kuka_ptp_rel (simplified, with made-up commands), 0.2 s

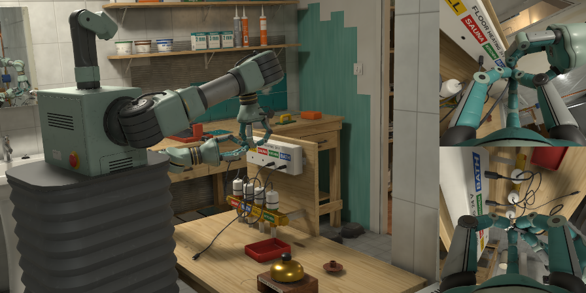R joints 108 19 -107 84 -107 97 63, 566 -89 305, 9 -5 -99, -86 50 -10, 12, tips 0 -14 131, 12 7 132, -12 7 131. L joints 53 23 -84 120 -18 -70 -69, 533 -69 310, 84 -53 10, -1 17 99, 1, tips 0 4 145, 9 -5 145, -10 -5 145. Torso joints 449. Base. Camera -637 -1254 662, 65 73 -20, 74 -67 -6

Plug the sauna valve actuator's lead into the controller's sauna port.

R: GRIP(0.0)
L: GRIP(0.0)
L: SET_thumb({thumb_x 0.0, thumb_y -1.1, thumb_z -0.5})
L: SET_index({index_x -2.4, index_y 1.0, index_z -1.8})
L: SET_middle({middle_x 3.4, middle_y 2.2, middle_z -2.2})
